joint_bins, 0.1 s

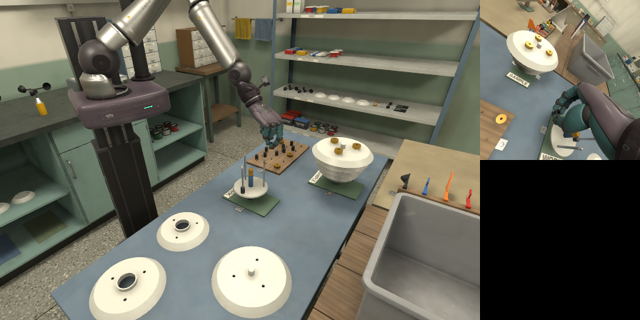R joints -82 53 -39 104 28 4 24, 435 381 170, 2 1 -100, 98 22 2, 5, tips 15 36 124, 24 56 125, 6 56 125, -10 42 57, -22 41 51. Torso joints 833. Base. Camera 1017 -152 577, -70 49 -51, 59 81 -3

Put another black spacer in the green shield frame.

138 124 131 130 125 126 124 0 128 128 128 128 128 128 128 128 128 128 128 128 128 128 128 128 128 128 128
